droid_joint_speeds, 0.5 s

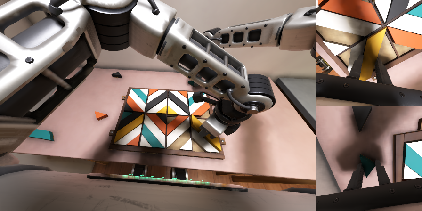R joints 101 20 -126 66 -66 66 124, 553 -162 27, 0 0 -100, -100 -7 0, 29. L joints 104 -21 -109 89 -77 69 150, 271 -158 49, 4 4 -100, 70 -71 0, 30. Torso joints 352. Base. Head 4 55. Camera 112 5 415, 57 4 -82, 7 -100 0

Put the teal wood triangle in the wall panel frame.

[0.00, 0.00, 0.00, 0.01, 0.00, 0.00, 0.00, 0.82, -0.02, -0.03, -0.02, -0.01, -0.01, -0.01, 0.02, 1.00, 0.000, 0.000, 0.000, 0.000, 0.00, 0.00]
